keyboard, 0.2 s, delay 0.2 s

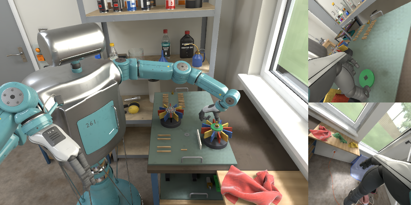R -224 403 340, 0 100 0, 81 0 -58, 96, tips 15 -12 123, 21 106 124, 4 106 125. L 268 698 904, 0 100 0, 84 0 -54, 42, tips 15 -7 119, 15 -86 119, 7 -43 74. Base. Camera 1541, -3 52 85, 100 6 0

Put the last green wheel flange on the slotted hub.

L> f7
